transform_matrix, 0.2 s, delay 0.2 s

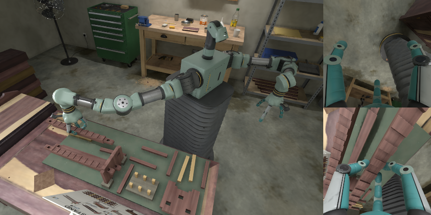R -253 -763 196, 1 3 -100, -42 91 2, 29, tips 0 -29 147, 15 12 144, -15 12 144. L 435 121 229, 0 0 -100, 0 -100 0, 142, tips 0 82 147, 71 -41 147, -71 -41 147. Base. Camera 535 -906 969, -52 53 -67, 70 72 3
right matrix: -0.906 -0.424 0.009 -0.253 -0.423 0.906 0.026 -0.763 -0.019 0.020 -1.000 0.196; gripper: 0.029; thumb: 0.000 -0.029 0.147; index: 0.015 0.012 0.144; middle: -0.015 0.012 0.144
left matrix: 1.000 0.001 -0.002 0.435 0.001 -1.000 0.002 0.121 -0.002 -0.002 -1.000 0.229; gripper: 0.142; thumb: 0.000 0.082 0.147; index: 0.071 -0.041 0.147; middle: -0.071 -0.041 0.147
base: 0.000 0.000 0.000

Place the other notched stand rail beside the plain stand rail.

right matrix: -0.906 -0.422 0.018 -0.245 -0.422 0.907 0.010 -0.781 -0.021 0.001 -1.000 0.138; gripper: 0.014; thumb: 0.000 -0.017 0.143; index: 0.015 0.005 0.143; middle: -0.014 0.006 0.143
left matrix: 1.000 0.001 -0.001 0.435 0.001 -1.000 0.002 0.121 -0.001 -0.002 -1.000 0.229
